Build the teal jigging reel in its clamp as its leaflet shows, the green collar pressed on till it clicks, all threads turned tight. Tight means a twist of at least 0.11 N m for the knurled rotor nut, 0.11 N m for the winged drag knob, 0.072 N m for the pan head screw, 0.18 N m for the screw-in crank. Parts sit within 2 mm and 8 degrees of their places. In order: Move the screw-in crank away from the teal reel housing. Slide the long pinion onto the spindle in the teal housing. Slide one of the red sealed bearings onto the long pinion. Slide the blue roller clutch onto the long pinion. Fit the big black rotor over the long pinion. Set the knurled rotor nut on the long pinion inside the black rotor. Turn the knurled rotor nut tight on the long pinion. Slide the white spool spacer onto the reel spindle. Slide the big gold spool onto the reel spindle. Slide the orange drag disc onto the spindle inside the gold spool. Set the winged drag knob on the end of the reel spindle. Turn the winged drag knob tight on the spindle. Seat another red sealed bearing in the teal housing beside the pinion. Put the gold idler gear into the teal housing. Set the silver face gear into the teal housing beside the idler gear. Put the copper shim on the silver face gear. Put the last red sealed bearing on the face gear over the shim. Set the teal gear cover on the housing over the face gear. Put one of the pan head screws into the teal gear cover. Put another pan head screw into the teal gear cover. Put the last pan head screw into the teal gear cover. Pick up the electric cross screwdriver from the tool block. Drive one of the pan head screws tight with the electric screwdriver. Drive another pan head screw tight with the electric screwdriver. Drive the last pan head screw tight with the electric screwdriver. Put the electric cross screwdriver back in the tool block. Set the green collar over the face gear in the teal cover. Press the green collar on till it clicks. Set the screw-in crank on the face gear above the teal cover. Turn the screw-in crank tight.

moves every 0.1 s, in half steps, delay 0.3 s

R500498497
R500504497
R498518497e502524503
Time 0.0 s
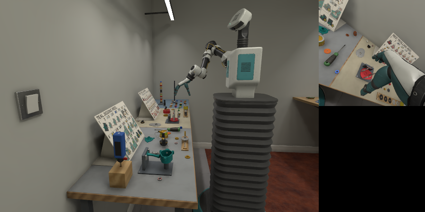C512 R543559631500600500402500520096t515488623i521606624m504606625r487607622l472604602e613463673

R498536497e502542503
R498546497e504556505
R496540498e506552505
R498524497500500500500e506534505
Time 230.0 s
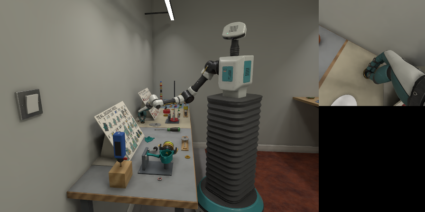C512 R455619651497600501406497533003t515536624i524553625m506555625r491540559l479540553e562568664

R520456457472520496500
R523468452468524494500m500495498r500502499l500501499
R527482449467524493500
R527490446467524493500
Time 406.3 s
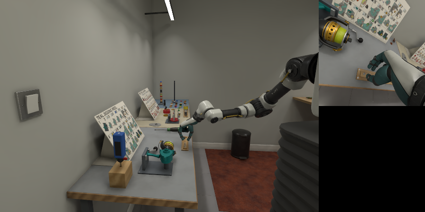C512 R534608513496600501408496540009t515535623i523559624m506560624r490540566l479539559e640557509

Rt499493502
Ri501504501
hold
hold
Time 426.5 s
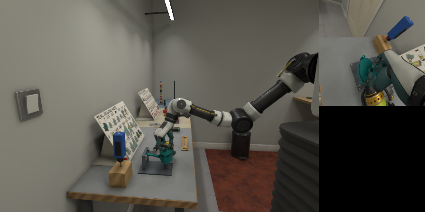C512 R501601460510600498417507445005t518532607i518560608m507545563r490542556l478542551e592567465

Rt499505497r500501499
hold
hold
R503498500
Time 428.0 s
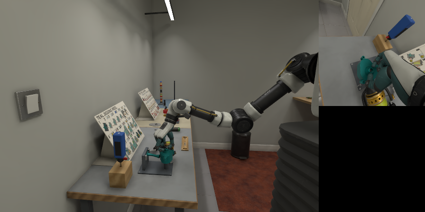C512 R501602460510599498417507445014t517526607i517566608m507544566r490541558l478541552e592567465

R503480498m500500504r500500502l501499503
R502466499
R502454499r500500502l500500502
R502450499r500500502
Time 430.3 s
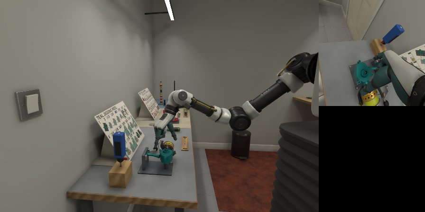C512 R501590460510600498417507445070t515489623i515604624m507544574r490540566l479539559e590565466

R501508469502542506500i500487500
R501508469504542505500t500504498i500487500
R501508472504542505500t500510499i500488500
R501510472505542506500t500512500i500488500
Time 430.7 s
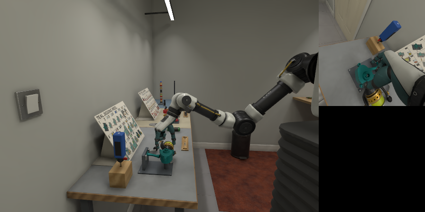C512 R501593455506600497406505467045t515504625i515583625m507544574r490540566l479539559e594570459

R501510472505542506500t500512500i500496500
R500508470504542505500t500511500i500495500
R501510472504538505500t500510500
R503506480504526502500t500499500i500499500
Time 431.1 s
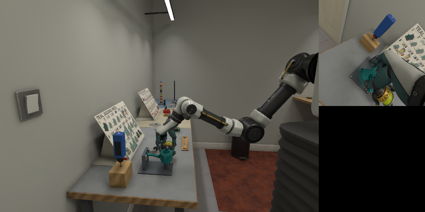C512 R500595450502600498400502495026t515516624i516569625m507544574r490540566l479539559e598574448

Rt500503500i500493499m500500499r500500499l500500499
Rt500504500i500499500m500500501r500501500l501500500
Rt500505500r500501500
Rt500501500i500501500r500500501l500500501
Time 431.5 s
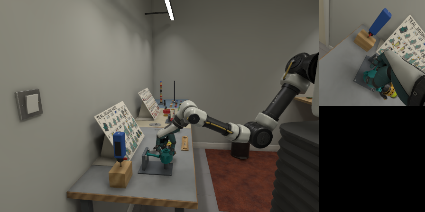C512 R500597446500600500401500514018t515522624i516566625m507544574r490540566l479539559e599575439

R502502499t500504499i500495499m500500499r500500499l500500499
R500512497t500502500i500498500m500500499r500499500l500501500
R500520497t500506499i500495499m500500498r500500498l500500498
R499520498t499500501i499504501m500500501r500500501l500500501
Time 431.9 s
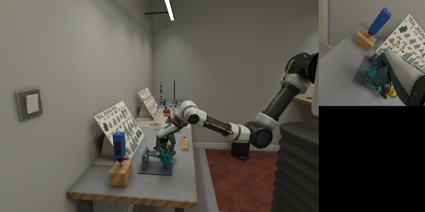C512 R500597446500600500401500514012t515526624i516564625m507544574r490540566l479539559e599575439

R500516500r500500501
R502512499r500500501
R502506499t500499500i500501500
R503502498
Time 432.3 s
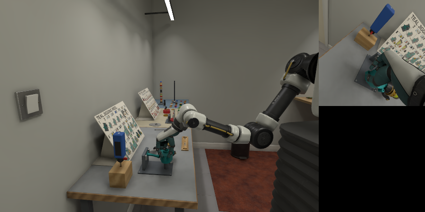C512 R500601446500600500401500514011t515529625i515565626m507544574r490540566l479539560e600575440

hold
Rt500506500i500494500
R502496499
Rt500506500i501494500
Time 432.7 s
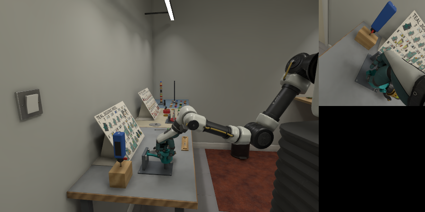C512 R500603446500600500401500514012t515528625i515565626m507544575r490540566l479539560e600576440

Rt501504499i501495499m500500499r500500499l500500499
Rt501506498i501494498m500500497r500500497l500500497
Rt500502500i500499500m499500500r499500500l501500500
Rr500500501l500500501
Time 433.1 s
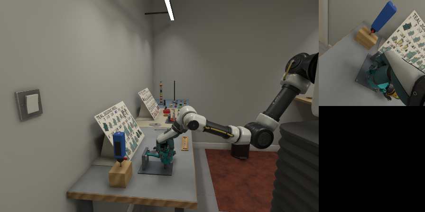C512 R500603446500600500401500514002t515534625i516558625m507544574r490540566l479539559e600576440

Rt500503499i500497499m500500501l500500501
Rt501505498i501495498m500500497r500501498l500500498
Ri501495499r500500497
Rt500504499i500497499r500500498
Rt500501500i500499500m500500501r500500501l500500501
Rt500499500i500501500m500500502r500500502
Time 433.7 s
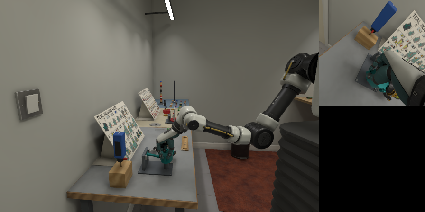C512 R500603446500600500401500514002t515534624i516558625m506544572r490541564l478539558e600576440

Rt500497500i500503500
Rt500495500i499505500m500500501
Rt500494500i499507500l500500501
Rt500496500m500500501r500500501
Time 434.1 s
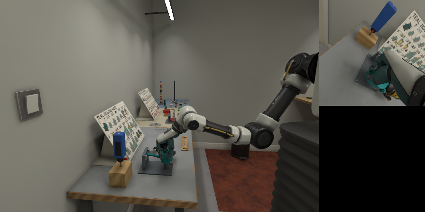C512 R500603446500600500401500514004t515533624i516559626m506544573r490540565l478539559e600576440

hold
Rl501500500
hold
hold
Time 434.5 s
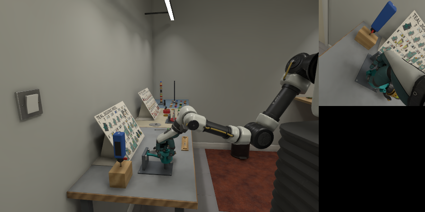C512 R500603447500600500401500514013t515527624i515566626m506544574r490540566l479539559e600576440

hold
R502486499
R502476499
R504468502498502501500
R507468510498508501500
R513466520500514500500
R516466528500520500500
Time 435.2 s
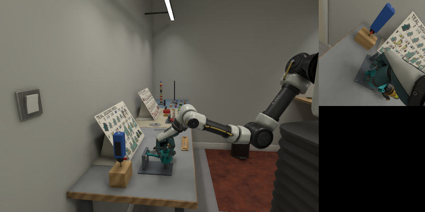C512 R500600447500600500401500514013t515527624i515566626m506544574r490540566l479539559e600575440

R516470528500522500500
R516476523500518500500
R510484513502512499500
hold
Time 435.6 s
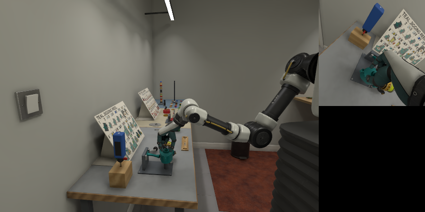C512 R502594452500600499403500526013t515527624i515566626m506544574r490540566l479539559e600575442

hold
hold
hold
Ri500501500
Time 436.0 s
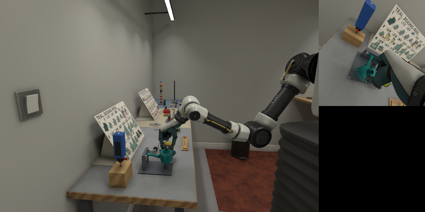C512 R503592453500600500405500531013t515527624i515566626m506544574r490540566l479539559e600575442

Rt500496501i500507501m500499504
Rt500484502i501518502m499502520
Rt500471501i504530501m498523542
Rt500468498i507531498m500555544
Rt500477496i506520496m500553526
Ri504509498m502537506
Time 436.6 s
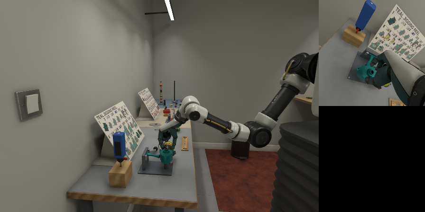C512 R503592453500600500405500531041t515511627i517586628m505548599r490540566l479539559e600575442

Rm501516500
Rm501507500
Rt500502501i501499501m500500499
R508498524500500503500t500517501i501485501m500488499
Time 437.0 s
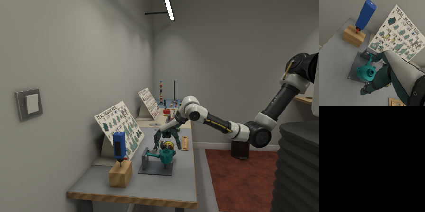C512 R503592453500600500405500531096t515488623i523605625m506604626r490540566l479539559e599575442

R516498563499500506500i500485501
R523500596499502508500t500512500i500490499m500487500
R525500604499502508500t500512500i500491500m500487501
R529502604499502508500t500514500i500488500m500488500
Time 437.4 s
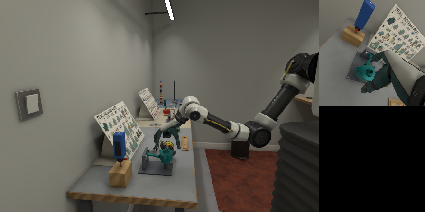C512 R504593459499600500405499531077t515502625i524592626m506596625r490540566l479539559e601576447

R533504598499502508500t500513500i500488500m500488500
R540510595499504506500t500510500i500488500m500488500
R545516591t500509500i500488500m500488500
R550520588501504502500t500509500i500488500m500488500
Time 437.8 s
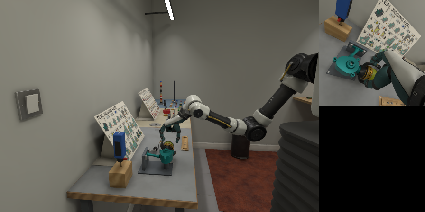C512 R509594479493600499406494532048t515517624i524579625m506581625r490540566l479539559e610577469

R556526586t500510500i500494500m500489500
R558528582502504499500t500503500i500494500m500495500
R561530579502504496500t500504500i500496500m500496500
R561532576502504496500t501505499i500496499m500497499
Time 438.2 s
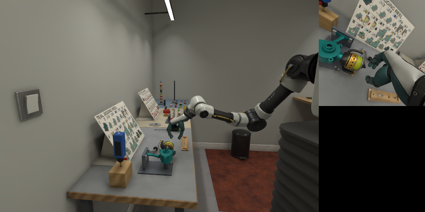C512 R519598497492600499406492535022t515528625i524565626m506565626r490540566l479539559e624571491

R563532575502504496500t502517494i499491497m500491496r500500497l500500498
R553526562502504496500t500505498i499497499m500497499r500500499l500499500
R540518545502504496500t499496501i500502501m500502501r500500501l500500501
R524510524500502497500t499491503
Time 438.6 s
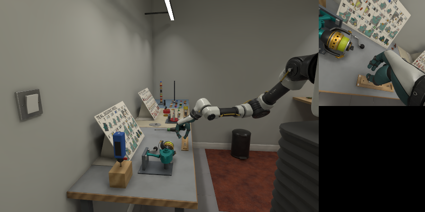C512 R531605513494600501407494537007t516537623i524559624m506559624r490540565l479539559e638557509

hold
Rt500498501
hold
hold
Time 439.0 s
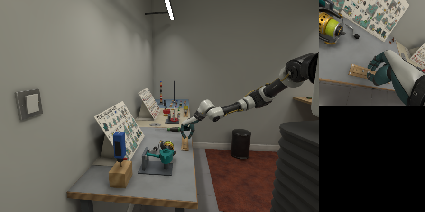C512 R537608520496600501408496538013t515533624i523561625m506561625r490540566l479539560e641548515

hold
hold
R499498498
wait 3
R492516493
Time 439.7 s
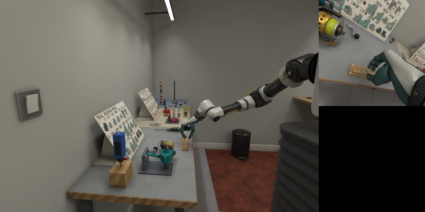C512 R536608520496600501408496538014t515532624i523561625m506561625r490540566l479539560e641549515

R484536489502500499500
R485544487
R490536490
R496526495500500500500
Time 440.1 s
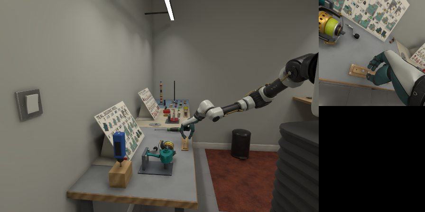C512 R535610519496600501408496538014t515532624i523561625m506561625r490540566l479539560e640555510

R500520497
R502514499
R502510499
hold
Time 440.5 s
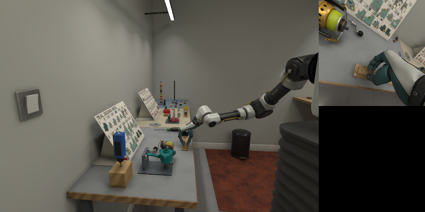C512 R534618518497600501408497538014t515532624i523561625m506561625r490540566l479539560e638562504

Rm500501501
hold
hold
R502496499
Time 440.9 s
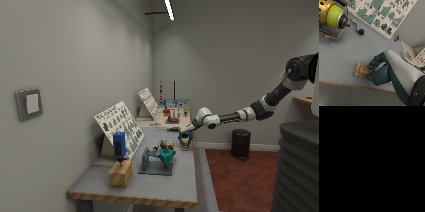C512 R534619518496600501408496538014t515532624i523561625m506560625r490540566l479539560e638563503

R502492499m501502501
hold
Rm500501500
hold
Rt500505500i500495500m500494500
Rm500495500
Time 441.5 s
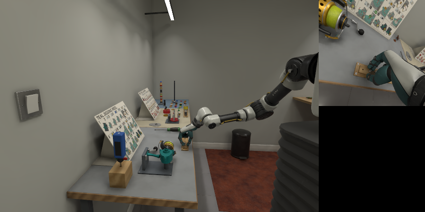C512 R534619518497600501408496538014t515532624i523561625m507562626r490540566l479539560e639563504

Rt500503500i500498500m500497500
R499498498t500505499i500498499m500498499r500500499l500500499
Rt500500499i500499500m500499500r500500499l501500500
Rt500504499i500498500m500497499l500500499
Rt500504499i500498500r500500497l500500497
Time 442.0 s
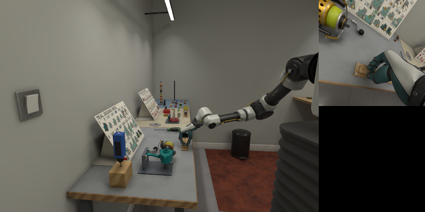C512 R534619518497600501408496538006t515536624i524557625m507558626r490540566l479539560e639563504

Rt500503499
Ri499498499r500500497
R500496497r500501498l500501498
R500488497
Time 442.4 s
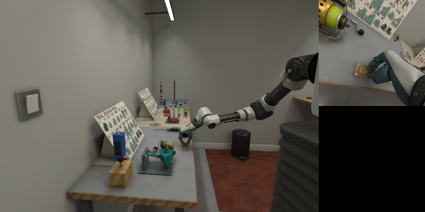C512 R534619518497600501408496538002t515539624i524555625m507556625r490540564l479539557e638563503

R500476497t500503500i500499500r500501499
R499458496
R493444490500496500500
R470432475500486500500
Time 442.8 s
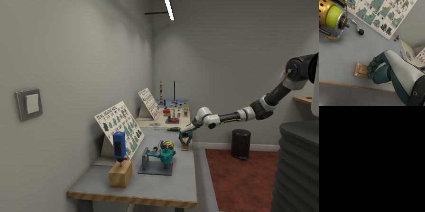C512 R534618518497600501408496538002t515538623i523555625m507556625r490541561l478540555e639562504

R450428458500474500500
R435432442500464500500t500502499
R432440434498460501500l501500501
R433448430498460501500t500501500m500499500r500500501
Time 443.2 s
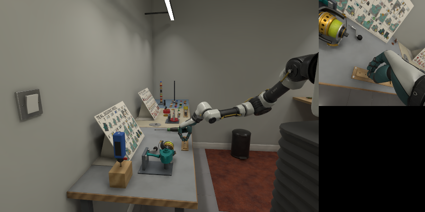C512 R530607515496600501406496533002t515539624i524555625m507556625r490541561l478540555e635558507

R439454431498460501500
R443460430498458501500
R446466430497458502500r500499501l500499501
R451472429497458502500
